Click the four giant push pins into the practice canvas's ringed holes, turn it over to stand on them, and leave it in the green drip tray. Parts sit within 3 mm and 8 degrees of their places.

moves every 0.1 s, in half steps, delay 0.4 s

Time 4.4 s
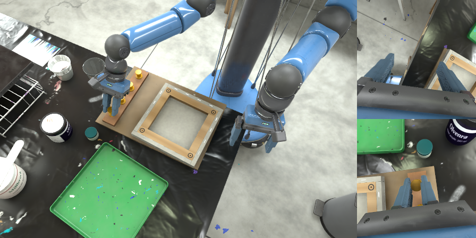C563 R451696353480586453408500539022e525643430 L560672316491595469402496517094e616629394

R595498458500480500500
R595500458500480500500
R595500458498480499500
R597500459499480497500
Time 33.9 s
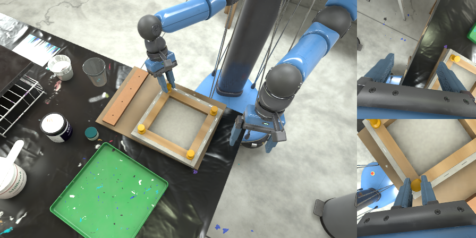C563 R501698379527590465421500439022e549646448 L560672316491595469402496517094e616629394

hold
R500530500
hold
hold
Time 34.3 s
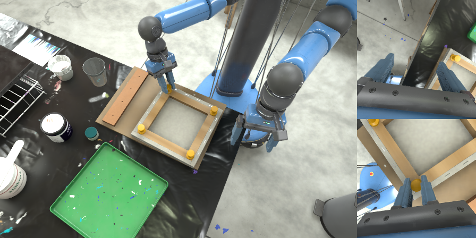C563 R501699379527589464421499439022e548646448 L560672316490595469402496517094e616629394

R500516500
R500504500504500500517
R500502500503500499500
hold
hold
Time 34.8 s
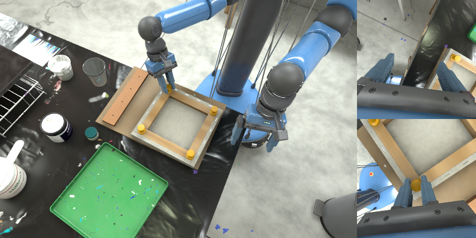C563 R501699379527589463421499439022e548646448 L561672316490595469402496517094e616629394

R502498501
hold
hold
hold
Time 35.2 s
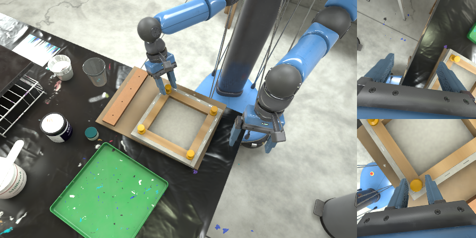C563 R500700379527589464421500439039e549646448 L560672316491595469402496517094e616629394

R500486500
R500470500 L499502502498502499469
R501448498499498502500 L491506509497504501500
R499428493496496504500 L478514516495506502500
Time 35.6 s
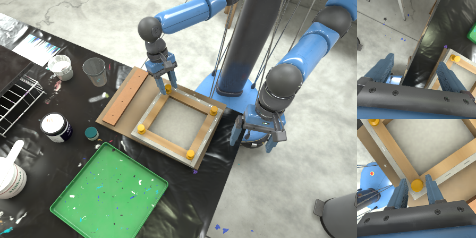C563 R501699379527590465421500439039e549646448 L560672316491595469402496517094e616629394

R497424479488490510500 L458526530491512500500
R497430467481486515500 L441538542488518501500
R495432462479482519500 L430544550487522503500
R496434460479482519500 L426548552486522502500
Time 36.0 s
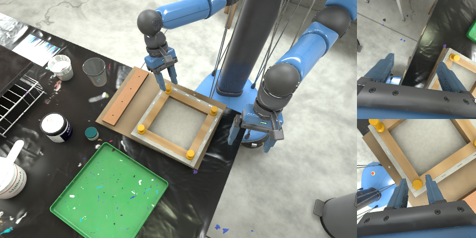C563 R501691379526590464421499438039e549646448 L558673317490594468402496519093e616630395

R496434460478482518500 L429546552486522502500
R497434461478482518500 L436540546487520503500
R497432461479482519500 L452530534490514502500
R497432461479482519500 L470518520495510502500
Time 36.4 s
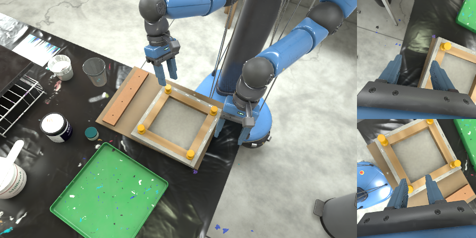C563 R500674371520587455430480431039e547646447 L545682326484591461406498533063e614632401

R498436463478482518500 L487508509
R497440465480484517500 L496502503499502502500
R498454472485488512500
R500470482489492508500
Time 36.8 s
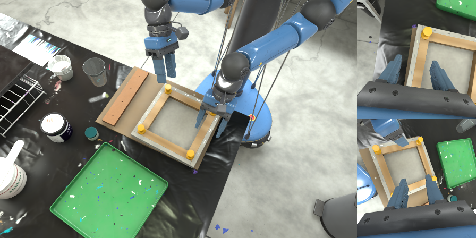C563 R499659363515581444444460427039e544646445 L532690335478587456411500545063e610632406

R501484494
R500496500
hold
hold
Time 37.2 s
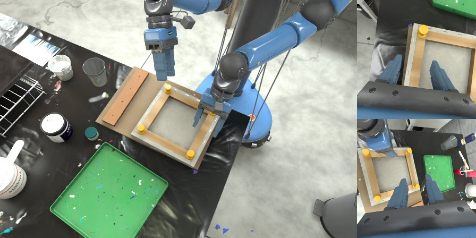C563 R499648356513575435458444428039e540646441 L531691336477587456412500547063e610632407

L500514500
L500530500
L500544500
L500552500
L502548501
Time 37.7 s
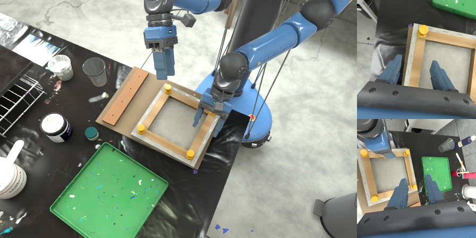C563 R499647355513574434459443429039e540646441 L531691336477587456411500547063e610632407

L500534500
L500518500
hold
hold
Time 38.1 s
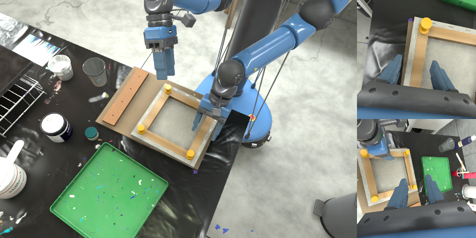C563 R499647355513574434459443429039e540646441 L531700336477587456411500546063e609631406

L502500501500500500460
L500500500500500500460
L500498500500500500460
L500498500500500500460
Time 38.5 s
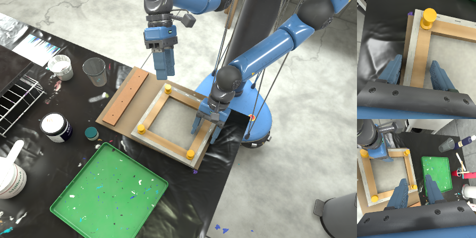C563 R499647355513574434459443429039e540646441 L531705336477587456411500547063e607630405

L500500500500500500460
L500500500500500500490
L500500500500500500490
L500500500500500500490
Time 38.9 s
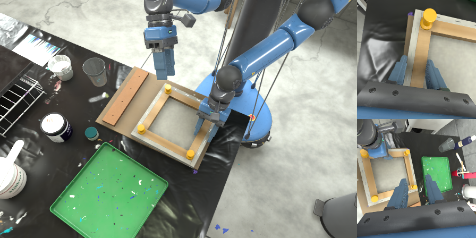C563 R499647355513574434459443429039e540646441 L531705336476586456411500546041e607630405

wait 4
L500488500
L500470500
L498446495502498501500
R500498500499498502512 L500430487504494502500
R503498495496496504500 L501422471506488505500
R505496487491496509500 L501422453511482510500
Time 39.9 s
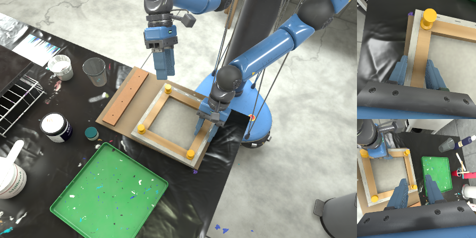C563 R499647355513574434459443429039e540646441 L531704336477587456411500546040e608630405

R505494476486494515500 L500428437514476512500
R506492470480490521500 L502436429516472513500
R509490464478488527500 L502438429516472513500
R511490465478488527500 L500436428516472513500
